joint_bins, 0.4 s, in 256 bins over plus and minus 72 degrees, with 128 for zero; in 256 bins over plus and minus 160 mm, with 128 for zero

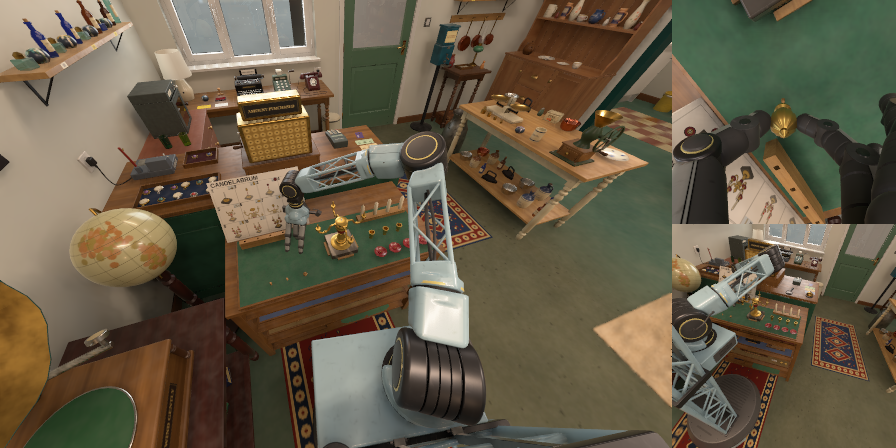R joints 20 70 66 99 -72 65 -89, 696 261 96, 0 0 -100, -94 34 0, 25, tips 0 -25 176, 30 104 172, 0 23 178, -30 107 171. Torso joints 536. Base. Head -8 49. Camera 17 193 909, 65 -9 -75, -14 -99 0

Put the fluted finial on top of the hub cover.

128 127 128 128 129 128 128 16 128 128 128 128 123 130 128 127 128 128 129 127 128 128 128 128 128 128
